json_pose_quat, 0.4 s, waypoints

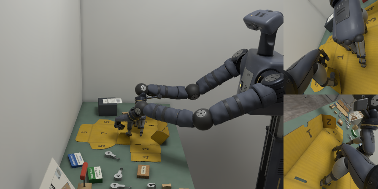R 612 -104 862, 3 1 -100, 5 100 1, 75, tips 15 -15 121, 15 105 124, 6 44 74, -10 40 66, -21 39 60. L 711 -18 881, 18 0 -98, -64 76 -12, 28, tips 17 -18 106, 16 -79 108, 6 -44 75, -10 -40 66, -21 -39 60. Base. Camera 677 1527 1678, -3 -94 -35, -100 2 4
{"right": {"position": [0.612, -0.104, 0.862], "rotation": [0.013, 0.026, 1.000, 0.005], "gripper": 0.075, "thumb": [0.015, -0.015, 0.121], "index": [0.015, 0.105, 0.124], "middle": [0.006, 0.044, 0.074], "ring": [-0.010, 0.040, 0.066], "little": [-0.021, 0.039, 0.060]}, "left": {"position": [0.711, -0.018, 0.881], "rotation": [0.087, -0.343, 0.935, -0.031], "gripper": 0.028, "thumb": [0.017, -0.018, 0.106], "index": [0.016, -0.079, 0.108], "middle": [0.006, -0.044, 0.075], "ring": [-0.010, -0.040, 0.066], "little": [-0.021, -0.039, 0.060]}, "base": [0.000, 0.000, 0.000]}

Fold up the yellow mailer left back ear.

{"right": {"position": [0.605, -0.108, 0.836], "rotation": [0.000, 0.021, 1.000, 0.000], "gripper": 0.060, "thumb": [0.020, -0.008, 0.123], "index": [0.020, 0.091, 0.127], "little": [-0.021, 0.038, 0.060]}, "left": {"position": [0.713, -0.020, 0.875], "rotation": [0.086, -0.339, 0.936, -0.032], "gripper": 0.031, "thumb": [0.016, -0.016, 0.107], "index": [0.016, -0.078, 0.108], "ring": [-0.010, -0.040, 0.067]}}
